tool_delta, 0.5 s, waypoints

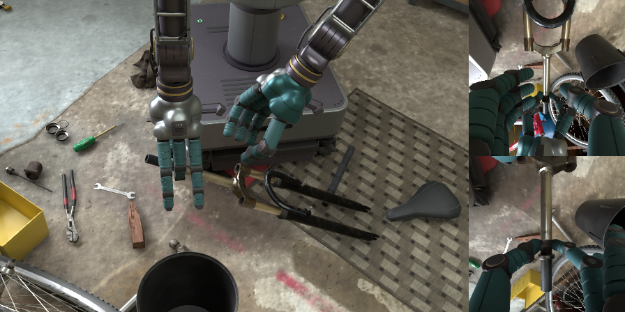R -78 1056 848, 2 99 -16, 19 -16 -97, 16, tips 0 -25 232, 37 138 227, 0 19 234, -37 124 232. L 97 991 883, -48 86 -17, 17 -10 -98, 56, tips 0 44 232, 37 -40 235, 0 -41 234, -37 -41 234. Camera 1402, 5 76 65, 100 -7 0

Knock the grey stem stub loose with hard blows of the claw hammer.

R513508472501501499485t500518493i500504498m500473487r500500500 L500500500500500500501t500500500i500500500m500500500r500500500
